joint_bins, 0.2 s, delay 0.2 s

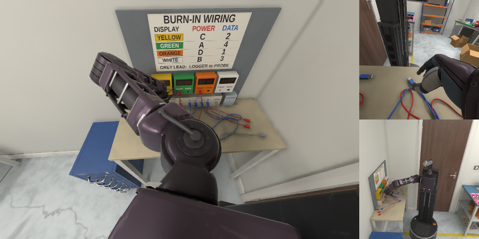R joints 98 32 131 90 42 80 11, 170 -418 94, -55 6 -83, 11 99 0, 15, tips 12 20 105, 13 59 105, 6 37 62, -8 34 56, -18 33 50. Torso joints 691. Base. Head -78 52. Camera 67 -77 605, 13 -60 -79, -98 -21 0

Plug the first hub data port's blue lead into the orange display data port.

114 132 140 119 135 125 132 48 128 128 128 128 128 128 128 128 128 128 128 128 128 128 128 129 128 128 128 128 128
